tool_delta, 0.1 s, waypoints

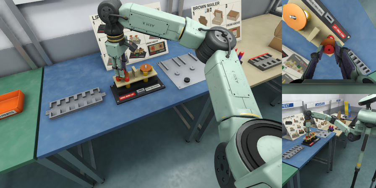R -108 397 509, 0 100 0, -41 0 -91, 34. Base. Camera 517, -4 74 67, 100 5 0

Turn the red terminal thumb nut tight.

R500500500500500501486 B500500500
